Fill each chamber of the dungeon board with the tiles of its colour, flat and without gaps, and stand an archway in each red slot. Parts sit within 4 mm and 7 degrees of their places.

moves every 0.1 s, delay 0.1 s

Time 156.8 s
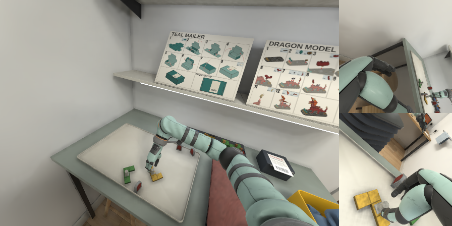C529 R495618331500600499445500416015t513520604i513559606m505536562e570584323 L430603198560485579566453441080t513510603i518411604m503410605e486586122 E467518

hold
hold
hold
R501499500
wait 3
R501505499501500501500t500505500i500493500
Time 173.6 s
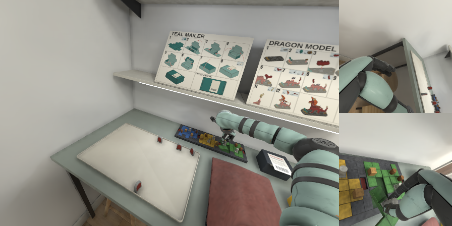C529 R598610376497600500598503518003t513527604i513549606m505537556e607552305 L430603198560485579566453441080t513510603i518411604m503410605e486586122 E467518

R521519507500518500500
R511512503500511500500
R504505500500505499500
hold
R499499498500500500500
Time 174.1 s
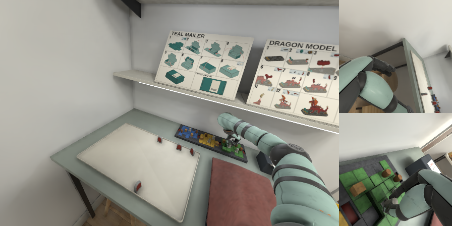C529 R609619380498600500599502487003t513527604i513549606m505537556e602563310 L430602198560485579566453441080t513510603i518411604m503410605e486586122 E467518

hold
hold
R499499500498498497500
R499500501496496495500
R499502501497497496500
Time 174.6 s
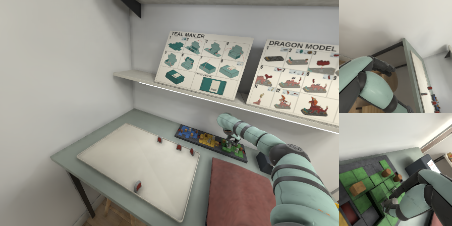C529 R609619380500600499599500488003t513527604i513549606m505537556e601564311 L430603198560485579566453441080t513510603i518411604m503410605e486586122 E467518

R499503499
R499502499500500501500
R499500498499500503500
R500499499499500503500
R501500499
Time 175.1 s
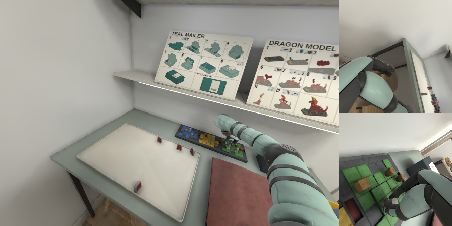C529 R609621380501600495600498491003t513527604i513549606m505537556e600566312 L430602198560485579566453441080t513510603i518411604m503410605e486586122 E467518

hold
hold
hold
R500499499499500500500t500503499i500497499
R500500500498500500500t499500500i500499500
Rt500499500i500501500
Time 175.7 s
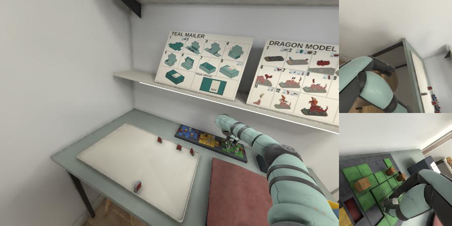C529 R609622380500600494600500491004t513527604i513549606m505537556e599566312 L430603198560485578566453441080t513510603i518411604m503410605e486586122 E467518

Rt500499500i500502500
R500497498t501498500i500503500
R500495498t501497500i500503500
R500490499t500492500i500509500m500500502
R499484499500499500500t500487500i500513500m500499504
